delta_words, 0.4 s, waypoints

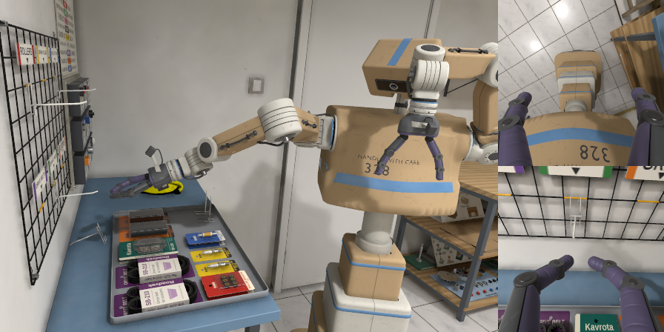R -334 345 856, -89 34 -30, -33 -1 95, 18, tips 0 -18 146, 0 17 147. L 418 227 815, 0 100 0, -100 0 9, 126, tips 0 75 146, 0 -74 147. Base. Camera 566, 2 28 96, 100 -7 0

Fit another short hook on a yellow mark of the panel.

R right 63 down 22 away 82 tipaway 6 tipright 17 close 1i500500500 L right 0 tipaway 0 B500500500
